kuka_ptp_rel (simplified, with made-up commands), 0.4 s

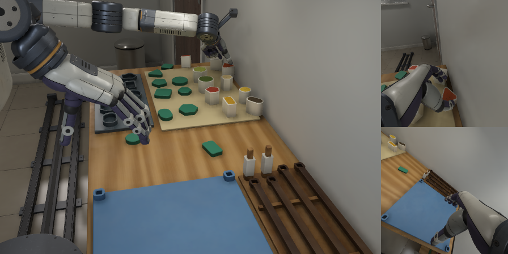R joints 54 116 -37 131 -81 61 -154, 371 -414 273, 0 0 -100, 100 0 0, 96, tips 15 -12 123, 21 106 124, 4 106 125, -13 107 122, -28 104 102. L joints 78 16 -78 31 29 -76 132, 812 358 81, 54 7 -84, 13 -99 0, 59, tips 15 -10 124, 24 -83 125, 6 -84 125, -10 -40 66, -21 -39 60. Torso joints 619. Base. Camera 397 -931 582, 18 84 -51, 98 -21 -1

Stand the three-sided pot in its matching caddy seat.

L: PTP_REL {A1 -0.54, A2 0.46, A3 -0.12, A4 1.19, A5 -0.37, A6 0.35, A7 0.81}
L: GRIP(58.7)
